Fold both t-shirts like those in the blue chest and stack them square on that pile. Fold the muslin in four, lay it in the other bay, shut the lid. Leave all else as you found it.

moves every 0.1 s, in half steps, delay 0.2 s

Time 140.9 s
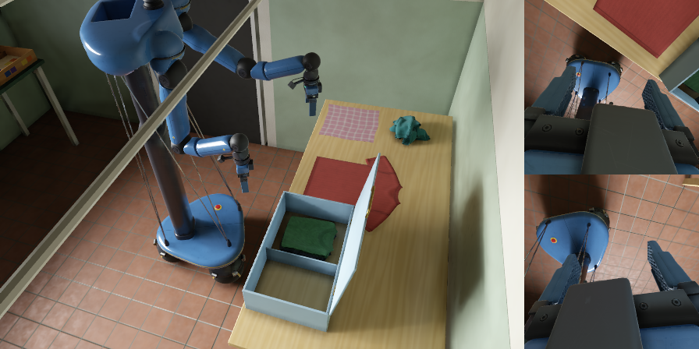C545 R459824559500600500507500400094e392790593 L537777626500600500507500400094e467740660

hold
R512496492498494499500 L503502503500502500500
R529492479494484495500 L507508508499504498500
R543490469494478493500 L512514513499506496500
R548488463493474492500 L515516516501506496500
R551486460491472490500 L517516516501506496500
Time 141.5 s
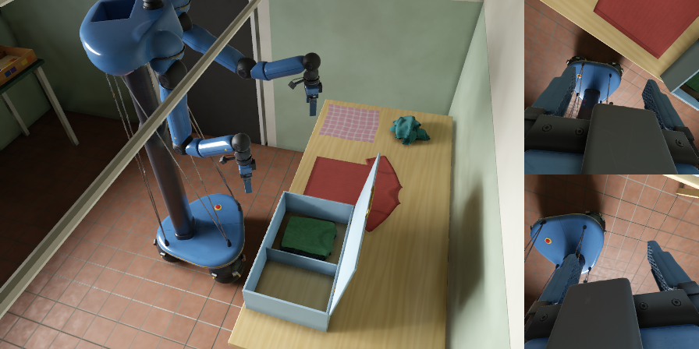C545 R464823556502600498515497401094e394791591 L538779628501600500505500400094e467741660

R555484459491472490500 L517516516499508496500
R556482456491470490500 L516516518499508496500
R559482453489468491500 L516518518501508496500
R559482451489468491500 L518518520501508496500
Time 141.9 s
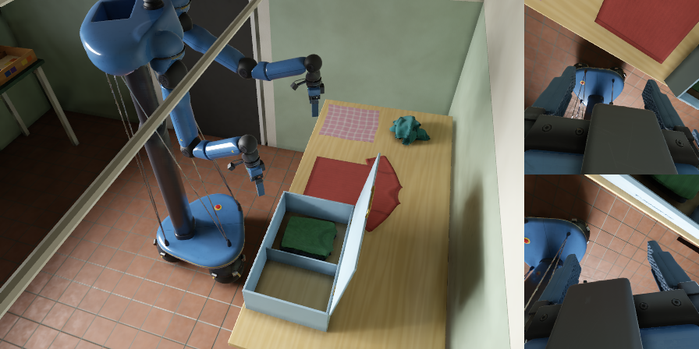C545 R475820547510599493535490407094e403791587 L542782631504600499499499400094e468742662

R560480449491466492500 L518518520498510494500
R559480447493466496500 L518520520498510494500
R561480447494464502500 L518520520501508496500
R559480445493464506500 L520518519501508496500
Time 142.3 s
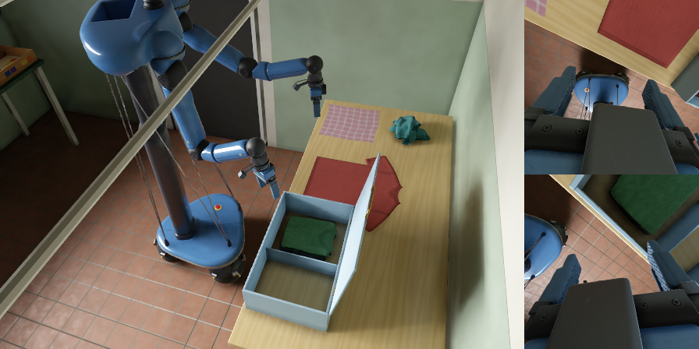C545 R489816535518598490557481420094e413790580 L546787635508600498492499400094e468743665

R556480444493464506500 L520518519498510494500
R555480444495464506500 L518520518498510494500
R553478445496466507500 L516518518501508496500
R551478445496468507500 L516516518501508496500
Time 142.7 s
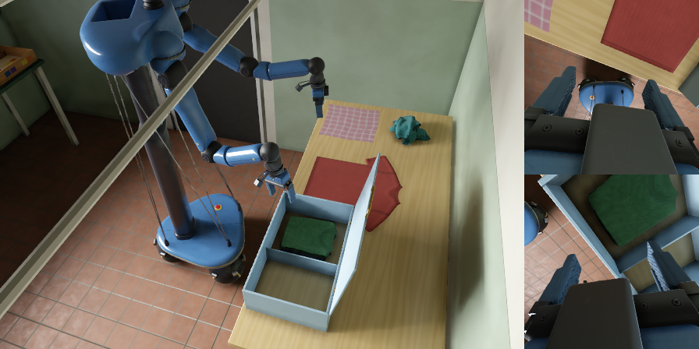C545 R502812523517598491578481440094e428785570 L550791640511599497485499401094e469744668

R549480446495468506500 L518516518499508496500
R545482449495470506500 L515516516499506496500
R544482450495472506500 L515514516501506496500
R540482453497472503500 L513514515501506496500
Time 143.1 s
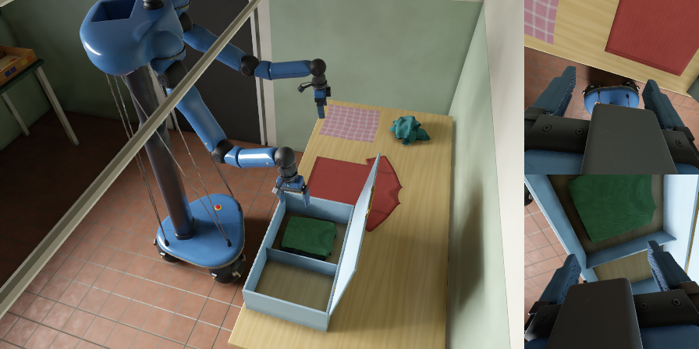C545 R513807511513599492591485462094e442777560 L554795644514599497479499402094e470743670

R537482456497474503500 L512512513499506496500
R526486469497482503500 L507510510
L504502505499502498500
hold
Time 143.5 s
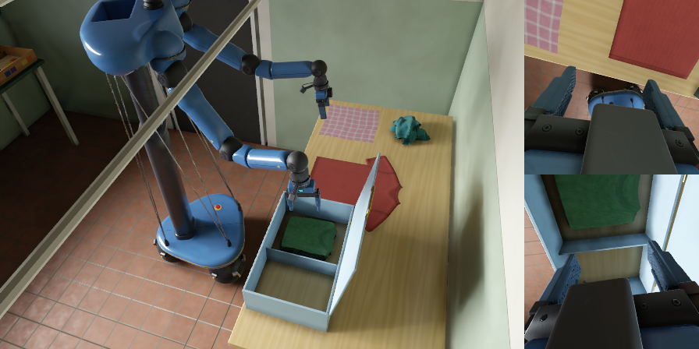C545 R522804500511599492598487482094e452767551 L557798647516599496475500403094e471743672

R498498501
hold
hold
hold
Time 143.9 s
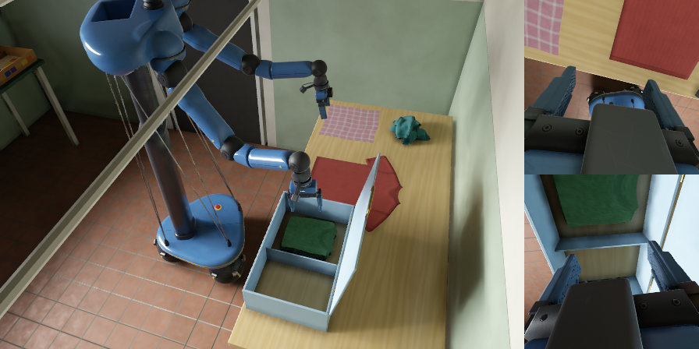C545 R522803500511599492598488483094e453765550 L557798647517598495474500403094e471743672

B502501498
B504504495
B507507492
B509509489
B512511486
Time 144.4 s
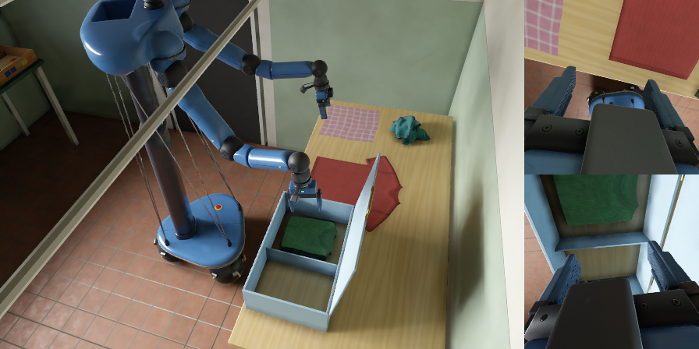C545 R522803499511599492598487483094e453765550 L558798646517598495474500403094e472743672

B514514483
B516516480
B519518477
B521519474
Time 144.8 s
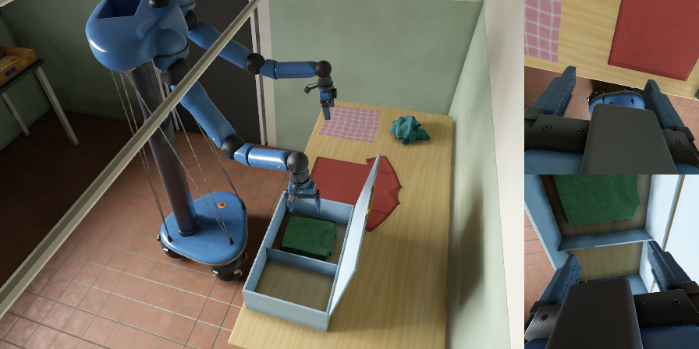C545 R520803499511599492597487479094e454765552 L563798644517598495470500405094e477743674

B523521472
B525523470
B527525468
B528526466
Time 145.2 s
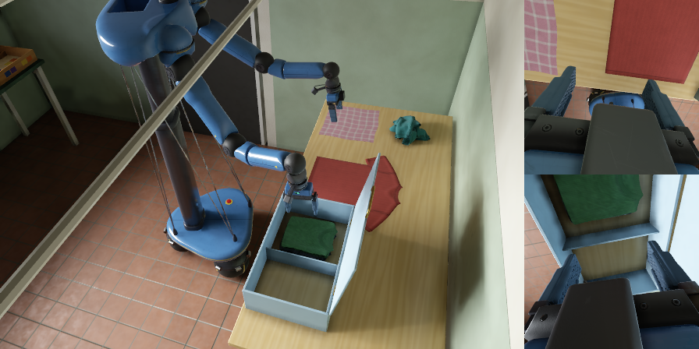C545 R517803497510599491595487471094e455765556 L571798639516598493462500407094e488743675

B529528464
B531529463
B532529462
B533529461
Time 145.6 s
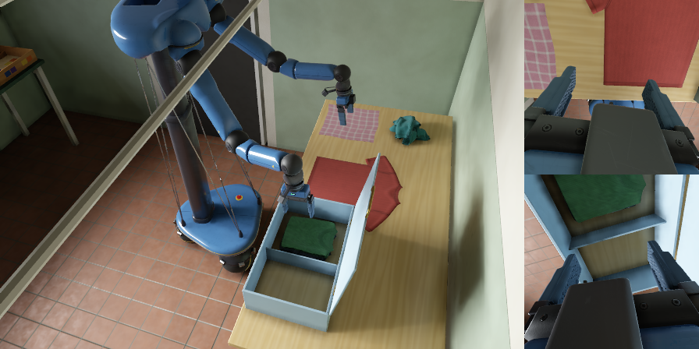C545 R513803495509599490591488460094e459765562 L583798630515598492452500412094e508743675

B533530460
B534531459
B534531459
B533531460
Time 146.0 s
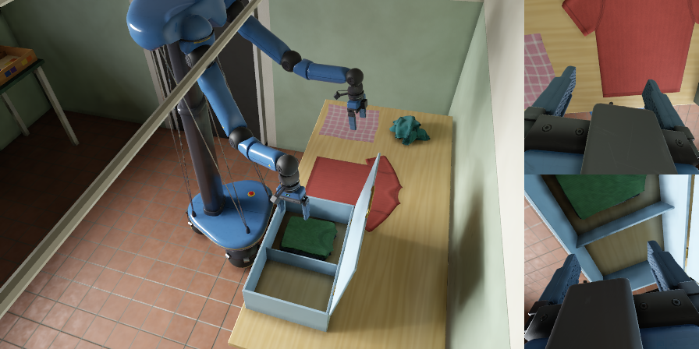C545 R508803494508599489585488449094e463765566 L594798618514598490441500419094e525743673

B533531460
B533530460
B532529461
B531529462
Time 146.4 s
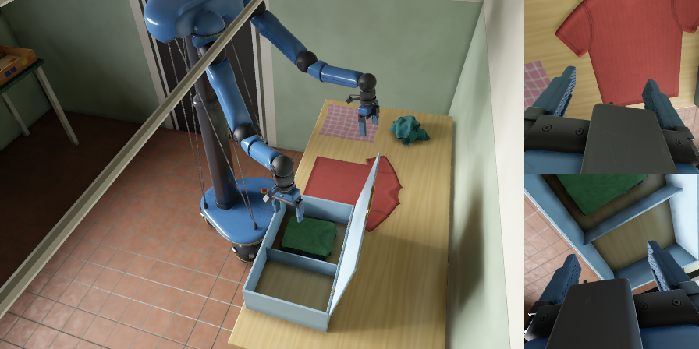C545 R504803493506599488579488440094e466765570 L603798608513598488433500426094e538743670

B530528463
B529527465
B528526467
B526524469
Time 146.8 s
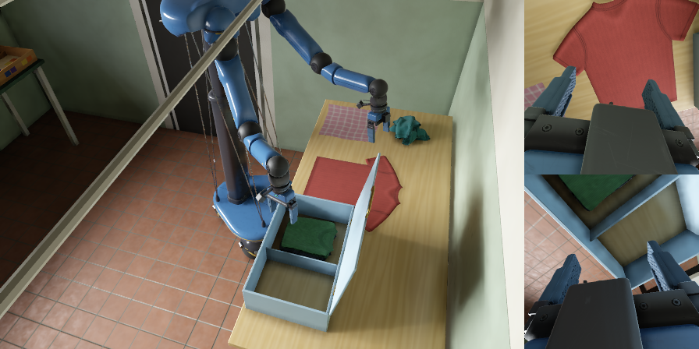C545 R499803493505599487571488431094e470765573 L611798595511598487424500435094e554743664

B524522471
B522521473
B520519476
B517517479
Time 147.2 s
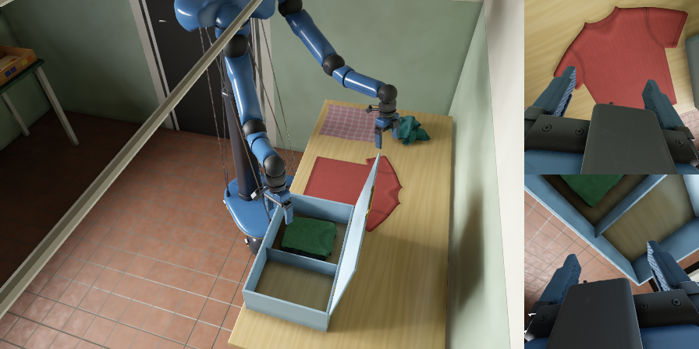C545 R495803493503599487564488424094e475765576 L617798583510598486418500442094e567743658

B515514481
B513512484
B511510487
B508508490
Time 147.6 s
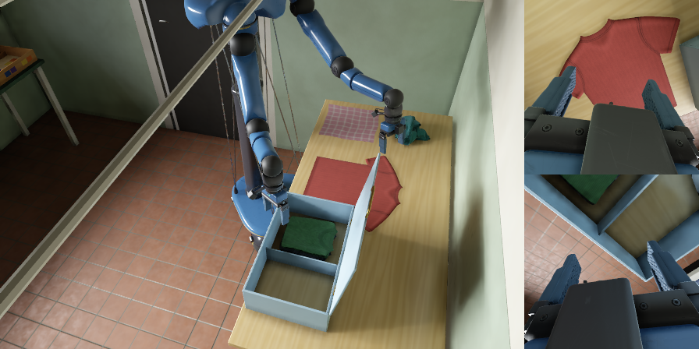C545 R493803493502599486559488420094e477765578 L620799575509598485415500448094e575743654

B505505493
B502503497
hold
hold
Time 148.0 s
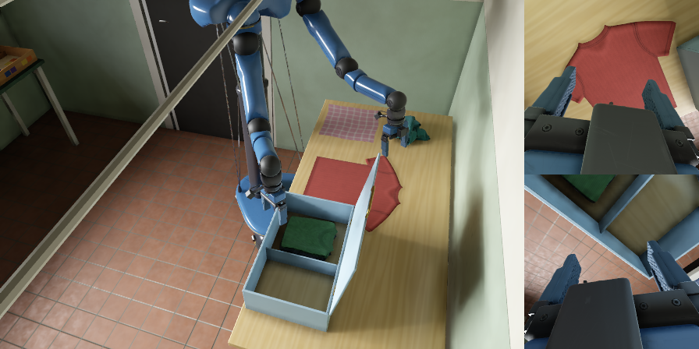C545 R491804493502599486556488418094e479765578 L621799571508598485413500451094e579743651

hold
hold
hold
R516500525499504496500 L503504510500496500500
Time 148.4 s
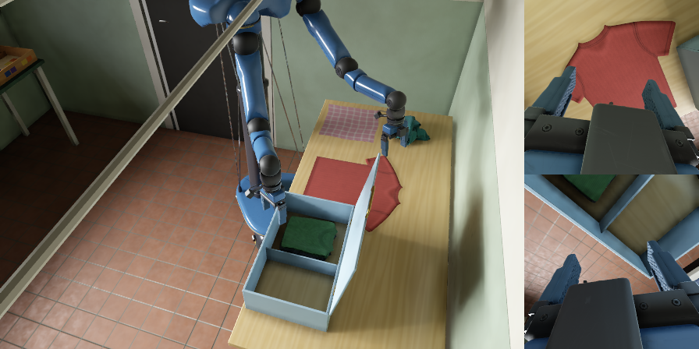C545 R491803494502599486556487418094e479765578 L621798571509598485413500451094e579743651

R530500552498510492495 L504506522500492500496
R536500565496512493500 L505508530500492500500
R536498566495512491491 L505508532500490500493
R539500570497514490500 L505508532500490500500
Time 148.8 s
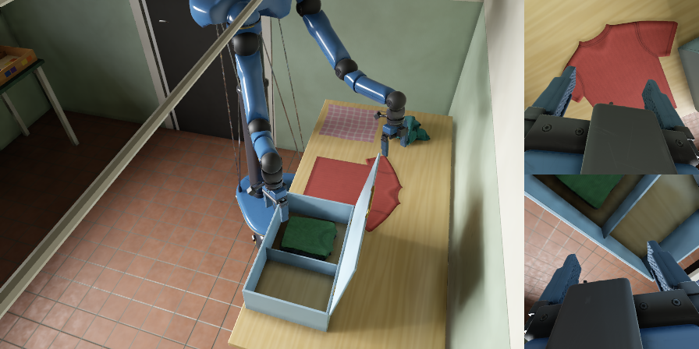C545 R494804499504599485553485416094e480769583 L622799573509598485414500448094e579746653

R542502571497514490488 L505508530500490500490
R542504573497514488500 L505512530500488500500
R543504575497514488500 L505512532500488500497
R544504579497514488492 L506512536500488500500
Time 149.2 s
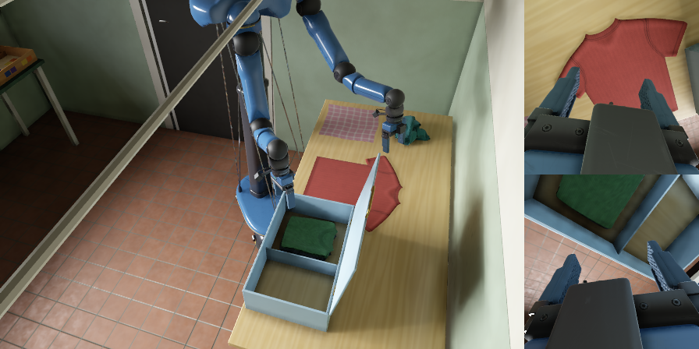C545 R503803514509598481543479412094e481778596 L623801580510598486419500442084e578753658

R543504583496516487492 L506510536500488500497
R544504585496516487500 L506512536500488500500
R544504587495516489496 L505512538500488500497
R543504590495516489500 L507512538500488500500
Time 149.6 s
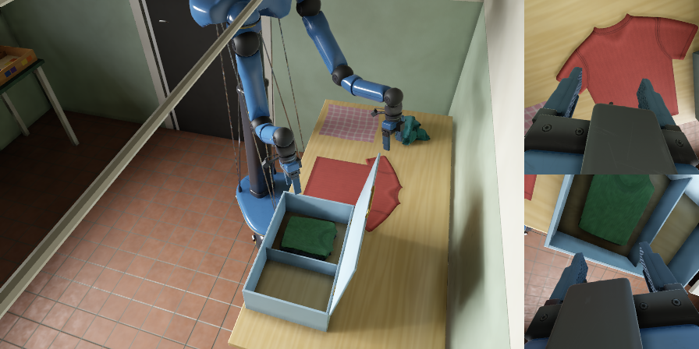C545 R513805531516596476530472409074e480786612 L624804587511598487424500434078e577760663

R543506590496516487497 L507512538500488500496
R542506592503516491500 L506514540502486499500
R541508596510516497497 L506514540502486499497
R539510597513516500500 L507512538500486500500
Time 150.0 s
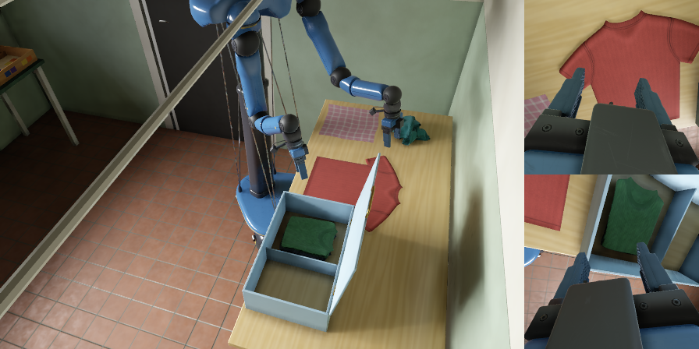C545 R523806551521593469515466407067e477790630 L626807596513598487431500428071e576766669

R539512597515516500497 L507512538500486500497
R538512595512516499500 L507512538500488500500
R538512595513514500497 L507514538500488500497
R536512596513514500500 L507514538500486500500
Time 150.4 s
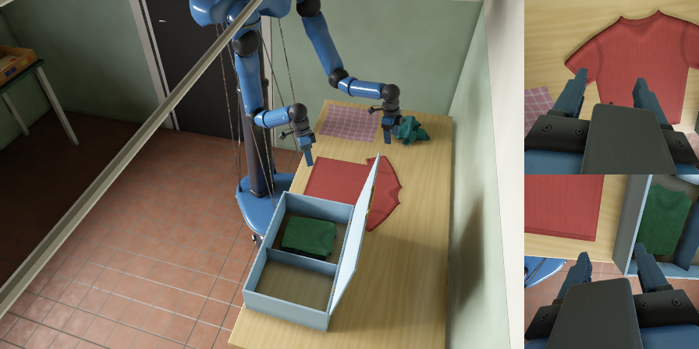C545 R532808573518595474503473404061e473791638 L627810604514598489439500421065e575770675

R536514594512516499497 L507512538500488500497
R537516591512516499500 L506512536500488500500
R535516590513514500497 L506512536500488500497
R534514588513514500500 L504512534501488502500
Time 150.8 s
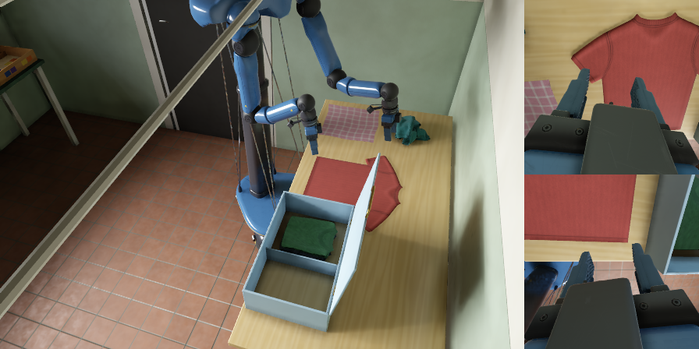C545 R540810593516597480491481402055e470791641 L629813613515598491447500415059e573774680

R533514584512514499500 L505510532500488500497
R532516580512512499500 L505510532502488499500
R529516579513512500495 L505510532502490499500
R529514577511512501500 L505510530500490500500
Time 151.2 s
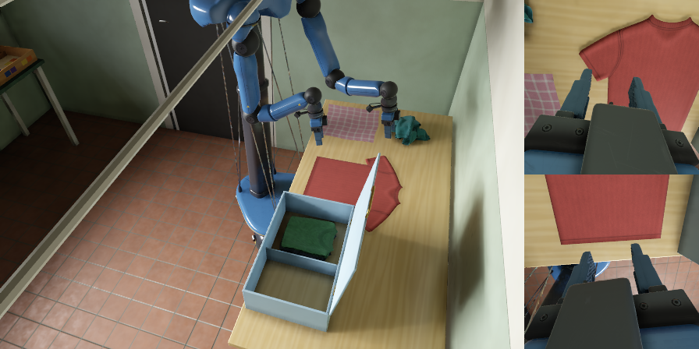C545 R548814613514598486479489403052e470791641 L630815620515598492455500411053e572777685

R528512573510510499500 L506508527500490500496
R524512568510510499500 L505508526500490500500
R522512560508510500500 L503508524500492500500
R513508536 L502504514
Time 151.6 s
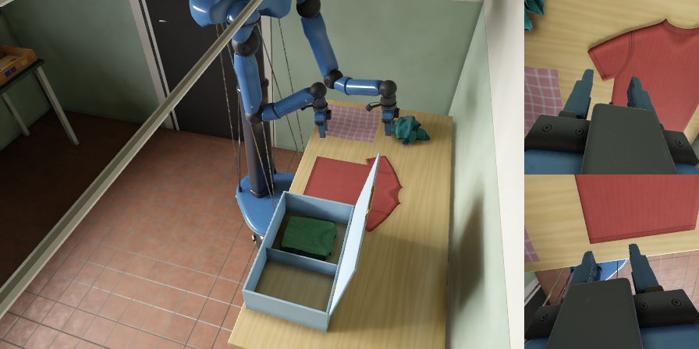C545 R554817630513599492471496405047e473791641 L632817627516598494463500407049e571780689

R505502511502502499497
R500500500502500499497 L498500501
hold
hold
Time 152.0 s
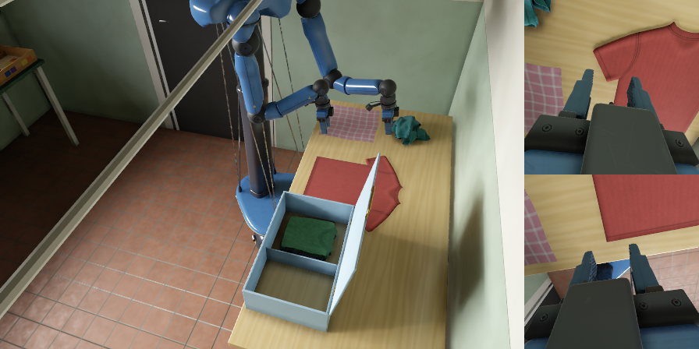C545 R557819638513599495466499406047e476791641 L632819630516598494466500406049e570781691

R500498500
hold
hold
hold
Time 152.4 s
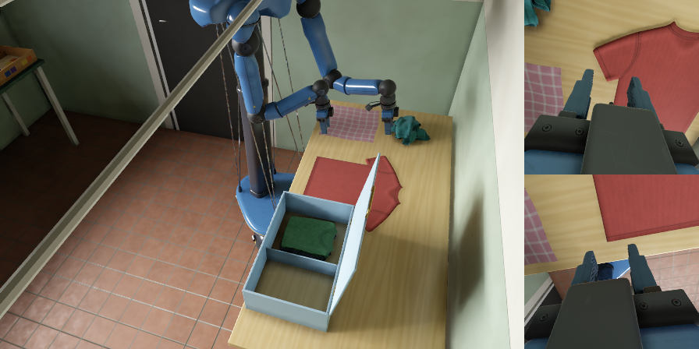C545 R557819638513599495466500406044e475791641 L632819630516598494466500406049e570781691

hold
R500506500e500506500 L500506500e500506500
R500520500e500520500 L500518500e500518500
R500532500e500534500 L500532500e500532500
R500540500e500540500 L500542500e500540500
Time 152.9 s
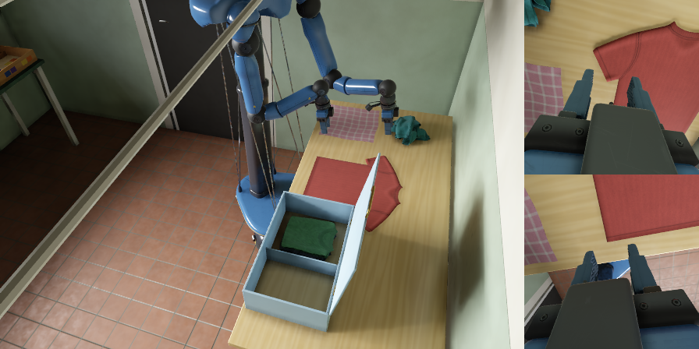C545 R557819638513599495466500406044e475791641 L632819630516598494466500406049e570781691

R500550500e496542501 L500550500e498542501
R500550500e496540501 L500548500e498542501
R500542500e500540500 L500542500e500540500
R498538501e500540500 L500538500e500540500
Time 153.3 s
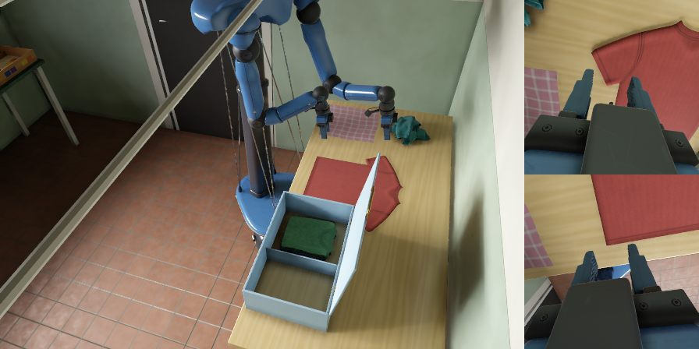C545 R557828638513599495466500406044e475799641 L632829630516598494466500406049e570789691

R498538501e500540500 L500538500e500540500
R500538500e502540499 L500538500e500540500
R500538500e502540499 L500538500e500540500
R500540500e502540499 L500540500e500540500
